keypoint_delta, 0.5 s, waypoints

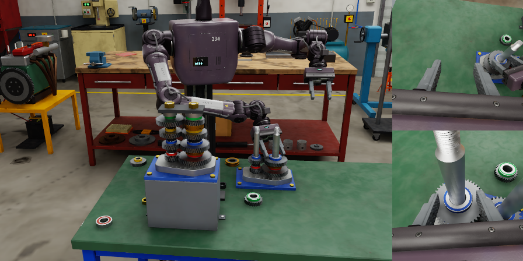R 283 609 1317, 23 59 -78, -96 0 -29, 59. L 471 414 1415, -7 68 -73, -100 0 9, 52. Base. Camera 719, -1 36 93, 100 2 0

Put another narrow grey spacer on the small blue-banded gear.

R424470555533515552552515512 L416507432 B500500500
